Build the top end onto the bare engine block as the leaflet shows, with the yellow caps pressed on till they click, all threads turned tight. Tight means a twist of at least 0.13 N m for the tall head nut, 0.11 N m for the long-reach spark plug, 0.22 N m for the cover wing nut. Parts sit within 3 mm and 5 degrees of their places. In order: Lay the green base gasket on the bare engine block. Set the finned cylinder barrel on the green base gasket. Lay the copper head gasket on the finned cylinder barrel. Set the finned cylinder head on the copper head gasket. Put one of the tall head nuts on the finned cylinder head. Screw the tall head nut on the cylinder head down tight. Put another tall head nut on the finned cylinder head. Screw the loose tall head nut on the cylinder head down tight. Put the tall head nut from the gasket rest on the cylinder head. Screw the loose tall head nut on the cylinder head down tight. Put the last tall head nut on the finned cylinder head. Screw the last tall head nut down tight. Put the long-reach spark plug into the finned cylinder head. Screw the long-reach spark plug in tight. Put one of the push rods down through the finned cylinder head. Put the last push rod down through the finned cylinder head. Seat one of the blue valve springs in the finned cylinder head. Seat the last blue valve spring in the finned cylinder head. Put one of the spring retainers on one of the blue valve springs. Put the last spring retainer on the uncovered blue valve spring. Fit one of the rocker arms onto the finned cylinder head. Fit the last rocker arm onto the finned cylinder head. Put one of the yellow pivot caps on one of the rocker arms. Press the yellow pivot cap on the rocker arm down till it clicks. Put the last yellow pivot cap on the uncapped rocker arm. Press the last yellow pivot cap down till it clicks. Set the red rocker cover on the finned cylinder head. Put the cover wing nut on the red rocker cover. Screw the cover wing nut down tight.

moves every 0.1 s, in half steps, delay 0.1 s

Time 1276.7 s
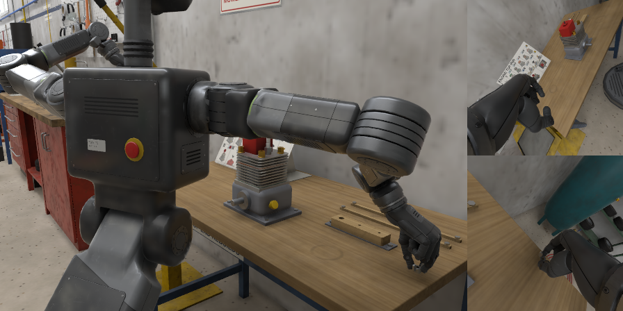C514 R598608445500600499580500440002t515535624i516561626m506545563r490541557l479541551e555526393 L409528602500600500400500493012t517472606i517433608m506457574r490460566l479461559e336509553

R501420502r500501499l500501499e473502476
R501390502e465506470
R500380500e471506476
R499378503e481500485
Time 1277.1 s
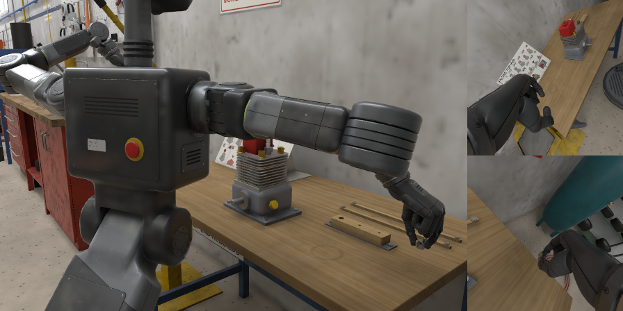C514 R598591445500600500580499440002t515535624i516561626m506545562r490542556l478542551e550526389 L409528602499600500400499493012t517472606i517433608m506457574r490460566l479461559e336508553

R501380502e492476493
R501382502e499454498
R501380502e501440502
R499388503e501440506
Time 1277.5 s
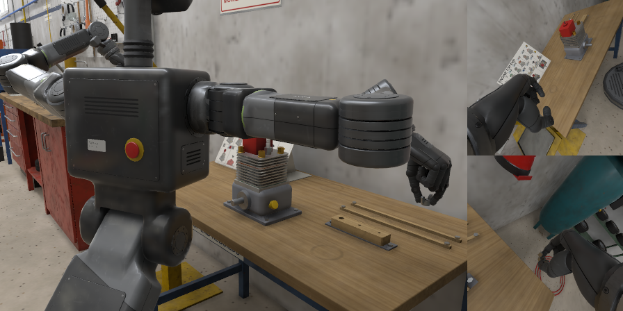C514 R598566445500600500580499440002t515535624i516561626m506545562r490542556l478542550e548522387 L409527602500600500400500493012t517472606i517433608m506457574r490460566l479461559e336509553

R502396504e499438507
R502410504e496444506
R502428504e494450505
R501454502e493466504
